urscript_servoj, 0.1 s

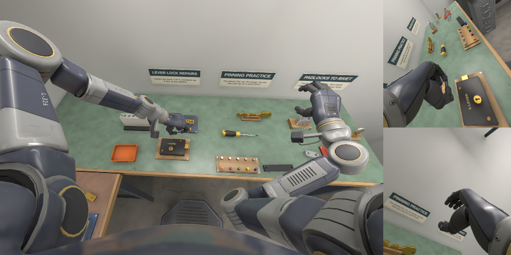R joints -38 17 89 123 50 -66 -53, 479 -358 354, 77 -4 -64, 64 -3 77, 50, tips 15 14 124, 21 79 126, 4 79 125, -12 80 122, -28 82 109. L joints 24 98 -146 88 14 15 72, 453 85 114, 0 0 -100, -24 97 0, 6, tips 17 -32 106, 18 -62 107, 6 -43 74, -10 -40 66, -21 -39 60. Torso joints 773. Base. Head 3 58. Camera 102 4 739, 53 3 -85, 5 -100 0
servoj([-0.6549, 0.2940, 1.5503, 2.1526, 0.8699, -1.1489, -0.9229]) # right
rq_move(122) # right
set_thumb([0.015, 0.014, 0.124]) # right
set_index([0.021, 0.079, 0.126]) # right
set_middle([0.004, 0.079, 0.125]) # right
set_ring([-0.012, 0.080, 0.122]) # right
set_little([-0.028, 0.082, 0.109]) # right
servoj([0.4230, 1.7067, -2.5488, 1.5283, 0.2382, 0.2647, 1.2650]) # left
rq_move(239) # left
set_thumb([0.017, -0.032, 0.106]) # left
set_index([0.018, -0.062, 0.107]) # left
set_middle([0.006, -0.043, 0.074]) # left
set_ring([-0.010, -0.040, 0.066]) # left
set_little([-0.021, -0.039, 0.060]) # left
set_torso([0.773])
set_base([0.000, 0.000, 0.0000])
set_head([0.0545, 1.0121])

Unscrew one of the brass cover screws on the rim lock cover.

servoj([-0.6586, 0.3055, 1.5578, 2.1533, 0.8653, -1.1565, -0.9299]) # right
set_index([0.021, 0.080, 0.126]) # right
set_little([-0.027, 0.082, 0.109]) # right
servoj([0.3683, 1.6360, -2.5106, 1.3100, -0.0730, 0.6333, 1.2308]) # left
set_thumb([0.017, -0.031, 0.106]) # left
set_index([0.017, -0.062, 0.107]) # left
set_middle([0.006, -0.044, 0.074]) # left
set_base([0.000, 0.000, -0.0001])
